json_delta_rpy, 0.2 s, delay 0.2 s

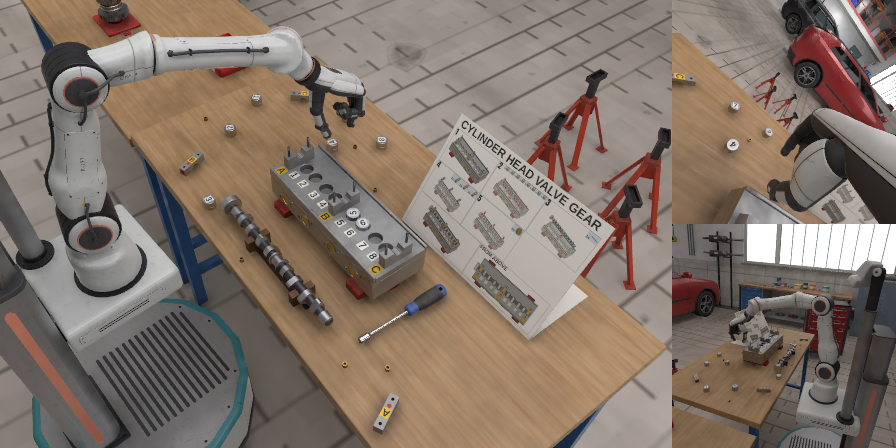R 664 -143 160, -2 -16 -99, 100 -10 -1, 30, tips 21 31 176, 22 102 178, 9 61 105, -14 57 94, -30 55 84. Base. Camera -123 -1040 1178, 43 49 -76, 75 -66 0

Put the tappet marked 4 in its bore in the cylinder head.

{"arm": {"position": {"x": 14.0, "y": 23.6, "z": -34.1}, "rotation": {"roll": -0.8, "pitch": -0.2, "yaw": -0.3}}}
